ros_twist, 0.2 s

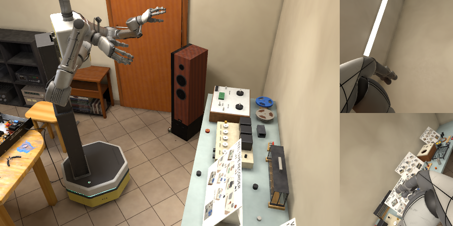R 258 -533 670, 91 -9 -39, -16 -97 -16, 104, tips 9 -10 133, 25 112 135, 7 113 135, -11 113 131. L 666 -10 620, 96 -26 -6, 10 57 -82, 104, tips 9 10 133, 26 -112 135, 6 -113 135, -11 -43 71. Base. Camera -95 -1837 1305, 32 73 -61, 91 -41 -1

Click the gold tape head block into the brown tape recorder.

right_twist: {linear: {x: 0.000, y: 0.000, z: 0.000}, angular: {x: 0.00, y: 0.00, z: 0.00}}
right_gripper: {position: 0.104}
right_thumb: {thumb_x: 0.000, thumb_y: 0.000, thumb_z: 0.000}
right_index: {index_x: 0.000, index_y: 0.000, index_z: 0.000}
right_middle: {middle_x: 0.000, middle_y: 0.000, middle_z: 0.000}
right_ring: {ring_x: 0.000, ring_y: 0.000, ring_z: 0.000}
left_twist: {linear: {x: 0.190, y: 0.057, z: -0.338}, angular: {x: -1.53, y: 1.94, z: 0.19}}
left_gripper: {position: 0.104}
left_thumb: {thumb_x: 0.000, thumb_y: 0.000, thumb_z: 0.000}
left_index: {index_x: 0.000, index_y: 0.000, index_z: 0.000}
left_middle: {middle_x: 0.000, middle_y: 0.000, middle_z: 0.000}
left_ring: {ring_x: 0.000, ring_y: 0.000, ring_z: 0.000}
cmd_vel: {linear: {x: 0.000, y: 0.000}, angular: {z: 0.00}}
